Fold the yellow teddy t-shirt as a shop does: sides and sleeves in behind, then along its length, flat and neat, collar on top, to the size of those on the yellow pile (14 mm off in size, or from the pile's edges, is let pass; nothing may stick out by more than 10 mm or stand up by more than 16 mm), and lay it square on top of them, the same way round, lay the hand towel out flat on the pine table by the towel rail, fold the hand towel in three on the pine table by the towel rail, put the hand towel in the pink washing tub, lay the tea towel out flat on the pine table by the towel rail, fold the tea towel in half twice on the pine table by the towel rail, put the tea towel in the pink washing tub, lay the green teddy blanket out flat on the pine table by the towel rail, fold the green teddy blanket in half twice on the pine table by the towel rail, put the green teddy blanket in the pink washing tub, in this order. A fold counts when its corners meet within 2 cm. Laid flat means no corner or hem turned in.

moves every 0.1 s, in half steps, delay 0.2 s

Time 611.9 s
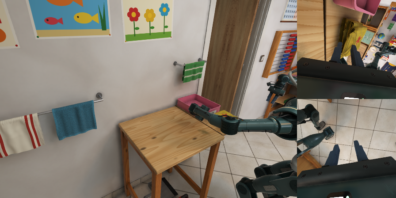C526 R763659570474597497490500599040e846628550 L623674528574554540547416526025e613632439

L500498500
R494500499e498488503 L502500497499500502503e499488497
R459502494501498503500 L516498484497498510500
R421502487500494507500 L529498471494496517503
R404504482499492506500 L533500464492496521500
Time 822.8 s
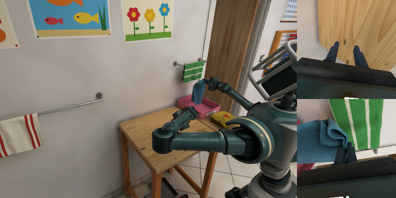C526 R622620595448499585501400499008e702653504 L543659474468577555538564433040e517612384

R486534527509500505500e466516491
R481524535507500504500
R478518540505500503500
R478514540505500503500
R479510539
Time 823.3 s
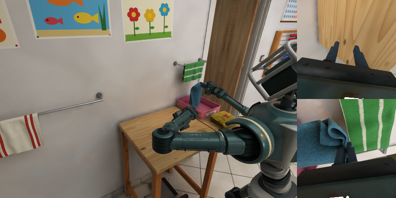C526 R619630602448490585505400491008e694658501 L543659474468577555538564433040e517612384

R479504539
R478500540
R478500540
R478500540
R478498540
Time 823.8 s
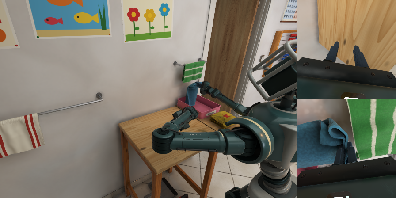C526 R613632613448488585506401489008e682651505 L543659474468577555538564433040e517612384

R483498536
R490498531502502501500
R492498528
R487500513500500500500
R490502501
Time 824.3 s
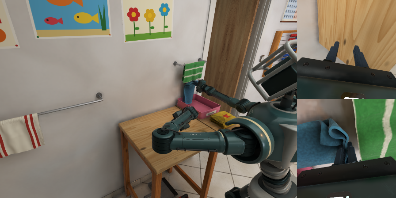C526 R607632623448487585507401489008e669636509 L543659474468577555538564433040e517612384

Re499500497
R502502501
hold
hold
hold
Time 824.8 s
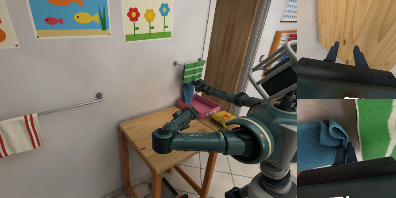C526 R605633625448488585507401489008e663626510 L543659474468577555538564433040e517612384

hold
hold
hold
hold
hold
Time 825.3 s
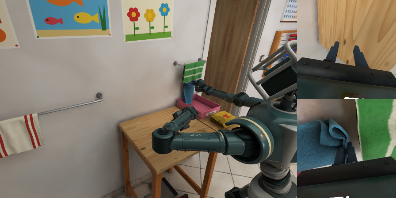C526 R605633625448488585507401489008e663626510 L543659474468577555538564433040e517612384

hold
R503510499497500498500
R504520500491500495500
R505524499491500495500
R505522496491500495500
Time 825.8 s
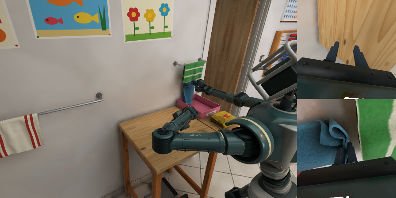C526 R605633625448489585506401491008e664628510 L543659474468577555538564433040e517612384

R511530486488500493500
R514538473485500491500
R513548463481500489500e588516514
R514548462478500486500e584488516
R517548464474498484500e572476516
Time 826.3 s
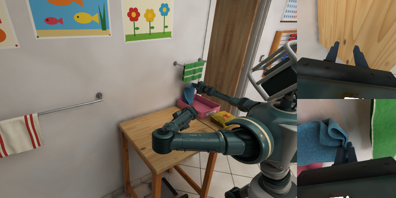C526 R608641622448502586499400501008e675638510 L543659474468577555538564433040e517612384

R519546465473498483500e557472514
R519542465473500483500e546464514
R519540465473500483500e538462511
R521542466471500482500e527468509
R521542466469500481500
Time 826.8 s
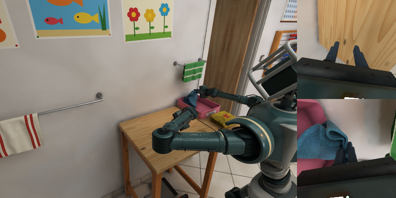C526 R613654611451530582485404525008e695631514 L543659474468577555538564433040e517612384

R519540465471498482500
R517538464471498482500
R520538463468500483500
R522538460469500481500
R523538458468500480500
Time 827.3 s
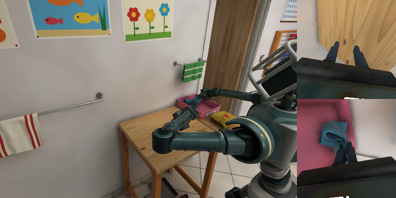C526 R618664603456555572471416546008e699627515 L543659474468577555538564433040e517612384

R524538456468500480500
R524538456469500481500
R523536458469500481500
R521530461471500482500
R519522465473500483500
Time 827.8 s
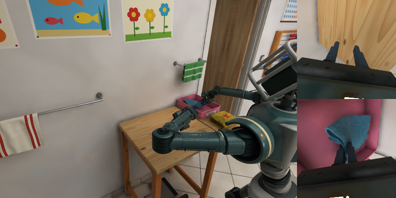C526 R624674592468579553459438567008e700625516 L543659474468577555538564433040e517612384

R520520468474500484500
R519520469476500485500
R520522468476500485500
R519520469476500485500
R513512482485502491500
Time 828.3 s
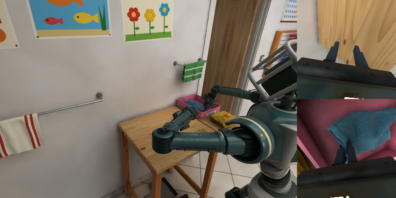C526 R629681583481593531451463579008e697624516 L543659474468577555538564433040e517612384

hold
R501500498498500499500
hold
hold
hold
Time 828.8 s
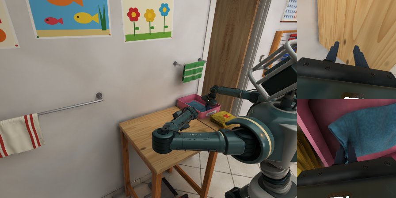C526 R632684579487597521450475583008e694624516 L543659474468577555538564433040e517612384

R502498497493500496500
R505496491488500493500
R506494490489500491500
R506496490489500491500
R507496488486500492500
R507496488486500492500
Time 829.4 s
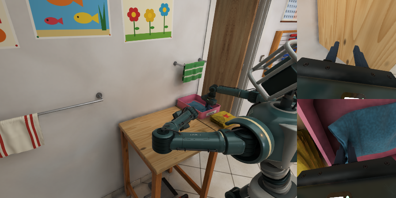C526 R633683577492599514448483584008e691624516 L543659474468577555538564433040e517612384

R506494490488500493500
R506494490488500493500
R504496493
R500498496497500498500
hold
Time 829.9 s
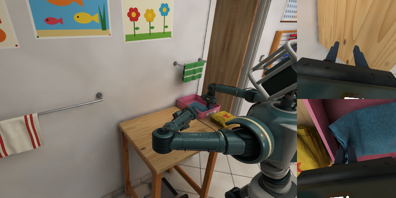C526 R635682574498600503448496585008e686622516 L543659474468577555538564433040e517612384

R500500500
hold
hold
R498506503503500502500
R496514507507500504500
R496516510507500504500
